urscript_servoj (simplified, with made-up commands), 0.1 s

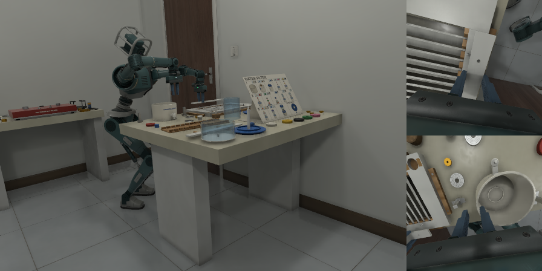R joints 116 51 -105 115 -73 88 -77, 401 -199 912, 1 0 -100, -65 -76 0, 26. L joints 96 24 -100 81 97 -83 105, 523 101 821, 0 0 -100, -76 65 0, 35. Torso joints 262. Base. Camera 944 -2128 1055, -18 96 -22, 98 17 -6
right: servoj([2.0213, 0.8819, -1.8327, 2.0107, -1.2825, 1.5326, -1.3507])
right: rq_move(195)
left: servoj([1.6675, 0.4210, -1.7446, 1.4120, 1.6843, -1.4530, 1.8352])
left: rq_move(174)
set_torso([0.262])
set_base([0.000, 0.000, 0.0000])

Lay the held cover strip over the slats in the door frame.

left: servoj([1.6604, 0.4207, -1.7470, 1.4133, 1.6759, -1.4464, 1.8387])
left: rq_move(255)
